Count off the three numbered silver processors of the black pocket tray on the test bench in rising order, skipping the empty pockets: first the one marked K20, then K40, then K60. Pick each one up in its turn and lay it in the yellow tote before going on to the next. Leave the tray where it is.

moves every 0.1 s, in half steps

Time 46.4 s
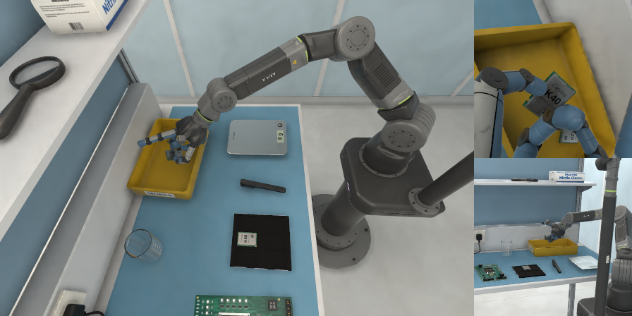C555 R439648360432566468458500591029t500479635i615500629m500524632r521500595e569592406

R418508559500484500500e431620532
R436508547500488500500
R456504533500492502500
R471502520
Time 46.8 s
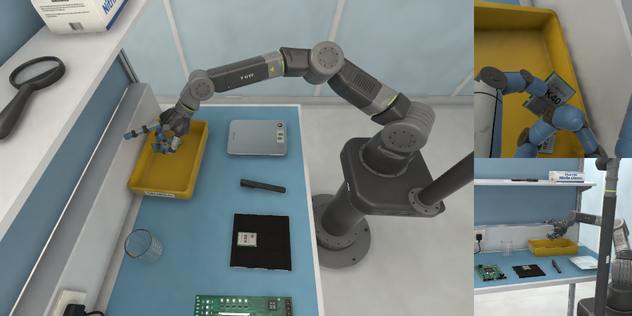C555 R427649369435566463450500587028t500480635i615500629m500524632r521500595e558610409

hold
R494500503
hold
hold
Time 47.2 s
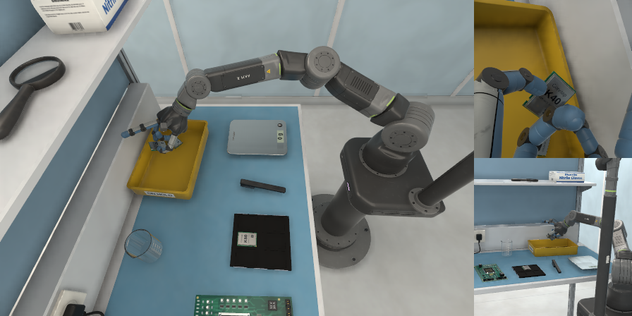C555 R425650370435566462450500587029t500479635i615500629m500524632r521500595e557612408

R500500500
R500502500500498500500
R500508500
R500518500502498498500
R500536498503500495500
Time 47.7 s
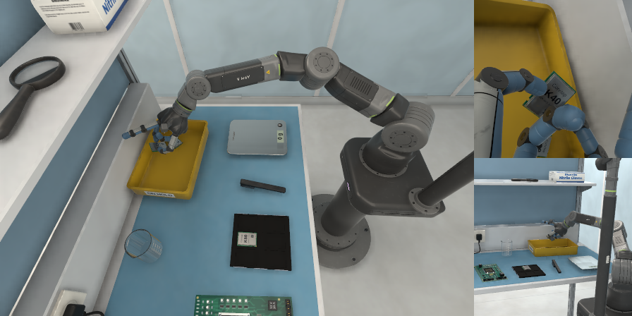C555 R425651370435566462449500586029t500479635i615500629m500524632r521500595e556612408

R500554498505500493500
R500568500504500491500
R500572500504500491500
R500566500502500491500
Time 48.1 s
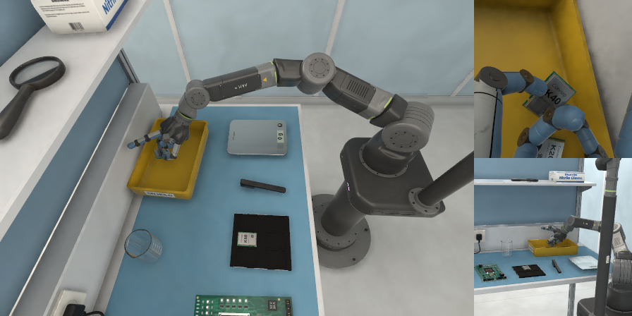C555 R425663370439570464449500586028t500480635i615500629m500524632r521500595e554616407

R500552498503500495500
R498540500
R500532500
R500526500500500498500
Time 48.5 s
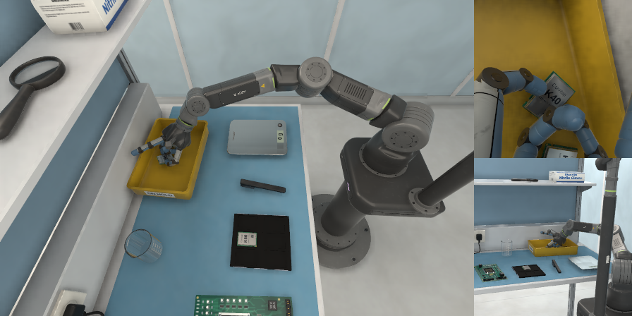C555 R425670370440572465449500586029t500479635i615500629m500524632r521500595e553619407

R500520500
R500514500
R500508500
hold
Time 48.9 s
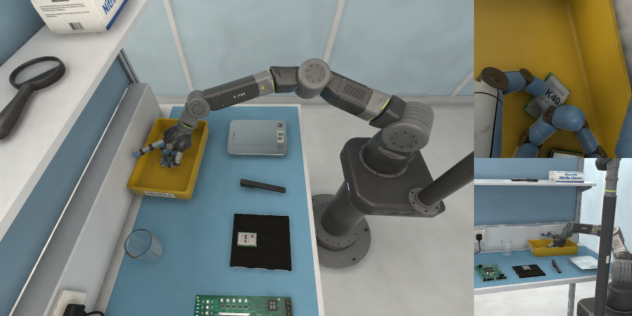C555 R425672370440572464449501586029t500480635i615500629m500524632r521500595e553621407

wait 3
Rt500498500m500501499
Rm500503501
Rt500497501
Rt500495502
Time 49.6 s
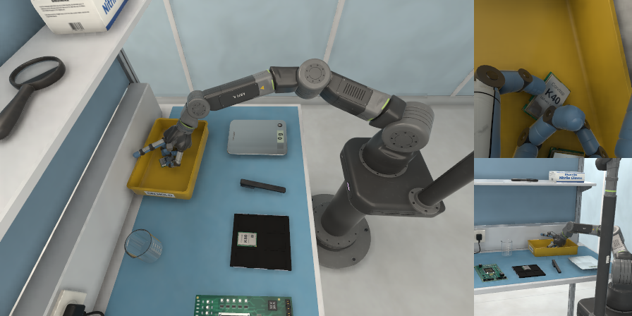C555 R425672370440572464449501586033t500477635i615500629m500526632r521500595e553621407

Rt500496503m500499501
Rt500498502
Rt500500502
Rt500500501
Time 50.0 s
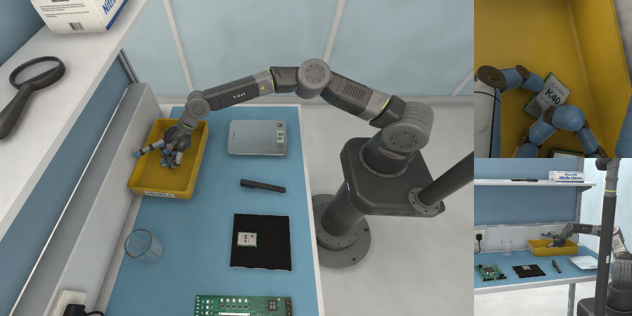C555 R425672370440572464449501586035t500474638i615500629m500525633r521500595e553621407

Rt500499500m500499501
Rt500498500
Rm500499501
Rt500499500
Rm500499501
Rm500499500
R500496500t500501499m500499500
R500488500m500499500
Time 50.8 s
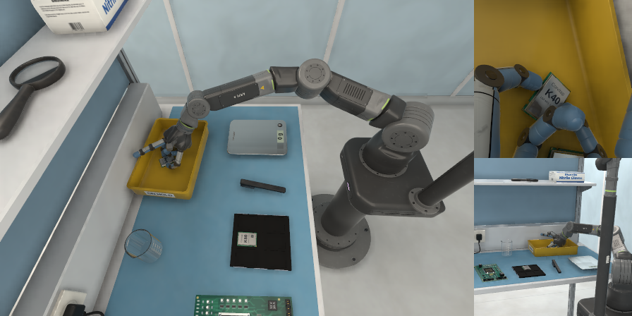C555 R425672370440572464449501586035t500473638i615500629m500524635r521500595e553621407

R500474500500500502500t500501499
R500460500t500502499m500499500
R500442500499500504500
R502426500497500507500t500501500
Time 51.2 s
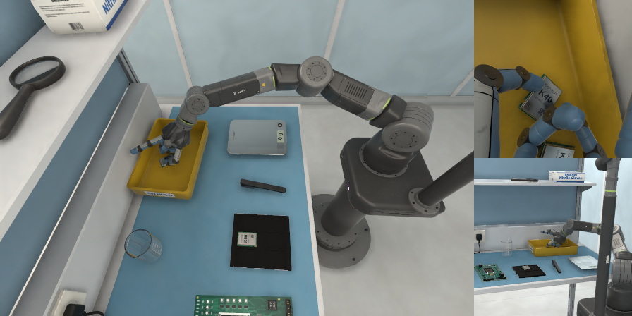C555 R425666370440571464449500586032t500475637i615500629m500523634r521500595e553618407

R513406491496502509500t500500501m500499501e526446509
R525396481494504509500e537430511
R546400463495508507500t500499502
R562412451496512503500t500500501m500501501
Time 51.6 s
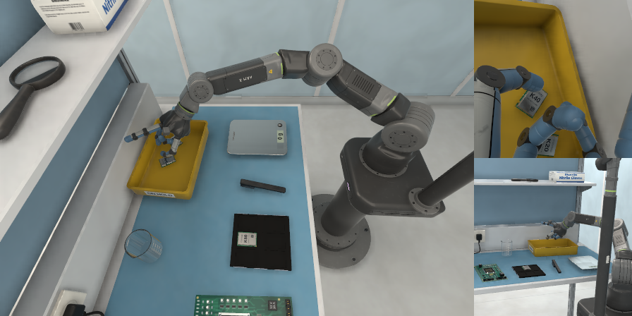C555 R428652368436567463450500587032t500475638i615500629m500522635r521500595e559608409

R575424436500514500500t500499500
R581434435502514498500t500498500
R576444440502514498500m500501501
R565454449502512498500t500499500
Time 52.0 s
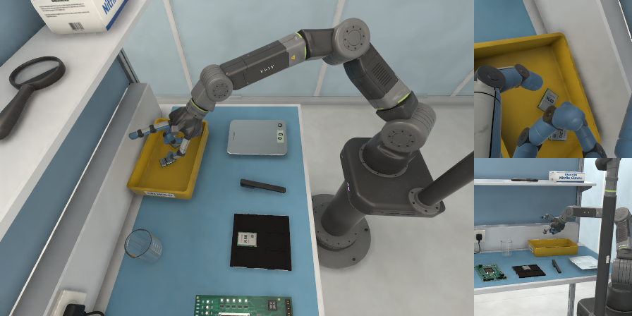C555 R442637357432567470459500591035t500473638i615500629m500523636r521500595e571590406

R546466463500508498500
R532478475500506498500m500501501
R516488489
Rt500501500
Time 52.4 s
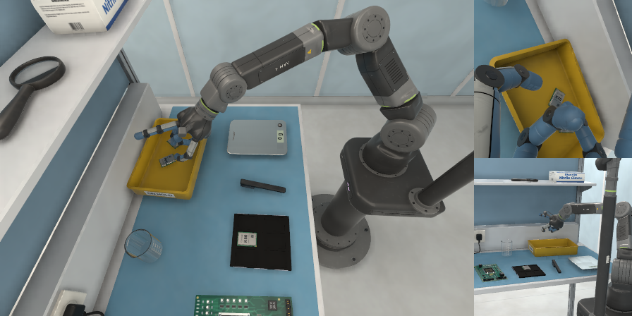C555 R449633352432568473463500593036t500473638i615500629m500524637r521500595e576582403

Rt500501499m500501501
hold
Rt500501499
R502500498t500506495m500495495r488500526
R509500492t500500497m500500495r430500557
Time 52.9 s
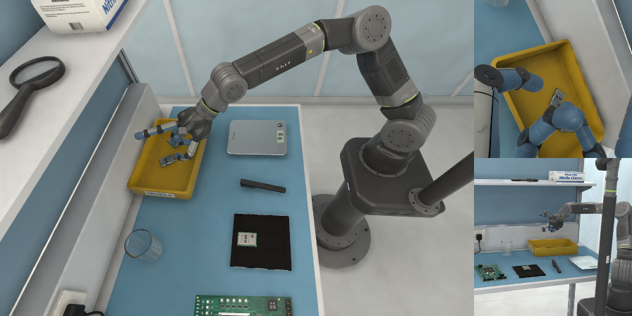C555 R449632352432568473463500593033t500475636i615500629m500524637r520500599e577582403

R521500482500504500500t500497496m500503495r372500535
R542500465500508500500r380500509
R565500447502512500500r422500481
R586502430502516498500t500500498e573430423
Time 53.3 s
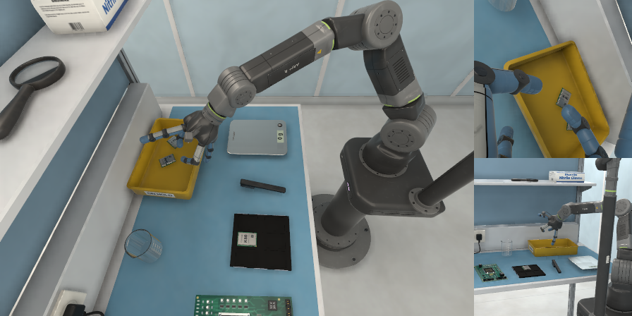C555 R455632347431568475466500594038t500473632i615500629m500526632r397500638e581577399

R598502420502518498500t500502498r489500492
R605502414500520498500r495500496
R602500419500520500500t500499501
R592500427500518500500r499500499
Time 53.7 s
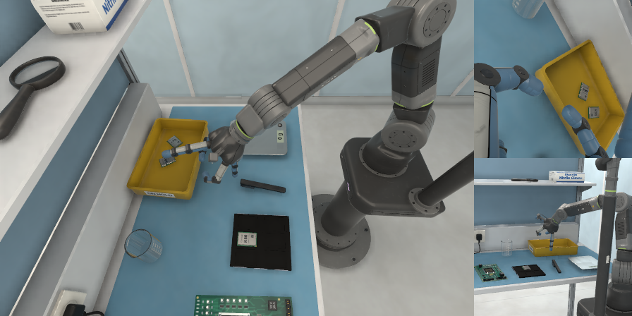C555 R470633336429568482476500597037t500475631i615500629m500527632r386500630e596566383

R574500441500514500500
R551502459500510500500
R533502473
R516500487r498500498
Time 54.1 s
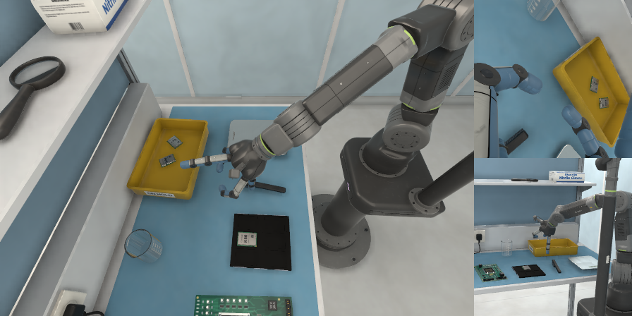C555 R482633326427568488484500599038t500473632i615500629m500527632r387500631e605563375

hold
R502500498
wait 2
Rr496500496
Rr506500505
